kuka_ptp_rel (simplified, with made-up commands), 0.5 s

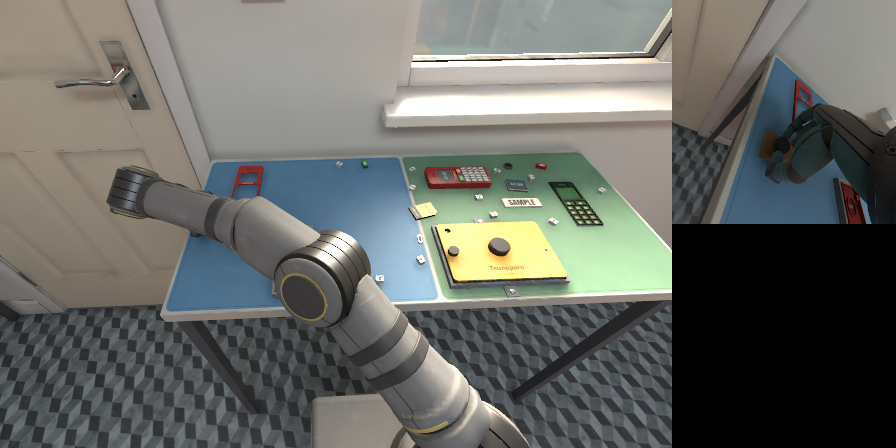R joints -40 52 28 49 -59 79 87, 488 399 815, 0 0 -100, 94 -35 0, 13, tips 14 21 90, 14 57 92, 6 36 62. Torso joints 356. Base. Head -3 48. Camera 18 156 1327, 67 -4 -74, -5 -100 0

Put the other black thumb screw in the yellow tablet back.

GRIP(7.1)
SET_thumb({thumb_x 0.4, thumb_y 0.5, thumb_z 0.1})
SET_index({index_x 0.9, index_y -3.7, index_z -1.6})
SET_middle({middle_x 0.0, middle_y 0.0, middle_z -1.0})
